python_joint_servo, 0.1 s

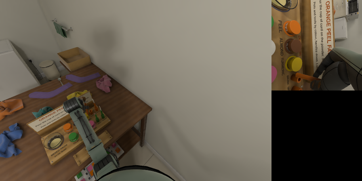R joints -38 26 96 -9 -78 -51, 644 361 134, 56 -32 -76, 32 93 -16, 0, tips 19 44 148, 22 70 150, 8 54 76, -13 51 67. Torso joints 630. Base. Head 0 44. Camera 112 0 814, 72 0 -70, 0 -100 0
arm.servo_j([-0.657, 0.446, 1.682, -0.156, -1.357, -0.894])
arm.gripper.move(0.000)
arm.move_thumb(0.019, 0.044, 0.148)
arm.move_index(0.022, 0.070, 0.150)
arm.move_middle(0.008, 0.054, 0.076)
arm.move_ring(-0.013, 0.051, 0.067)
torso.move(0.630)
base.move(0.000, 0.000, 0.000)
head.move(0.001, 0.769)

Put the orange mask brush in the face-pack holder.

arm.servo_j([-0.661, 0.469, 1.620, -0.204, -1.287, -0.984])
arm.move_thumb(0.020, 0.055, 0.144)
arm.move_index(0.024, 0.059, 0.146)
arm.move_middle(0.008, 0.053, 0.076)
arm.move_ring(-0.013, 0.051, 0.068)
